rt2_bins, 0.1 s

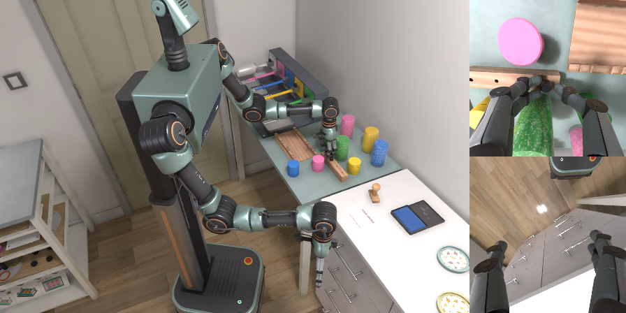R 508 -246 931, 0 0 -100, 0 100 0, 126, tips 0 -75 146, 12 74 147, -12 74 147. L 517 352 898, 0 0 -100, -53 85 0, 20, tips 0 19 145, 12 -18 147, -12 -18 146. Base. Camera 474 -889 1976, -23 71 -66, 97 21 -10

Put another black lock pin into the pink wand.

0 128 128 128 128 128 128 0 128 128 128 128 128 128 128 128 128 128 128 128 128 128 128 232 128 128 128 128 128 128 128 128 128 128 128 128
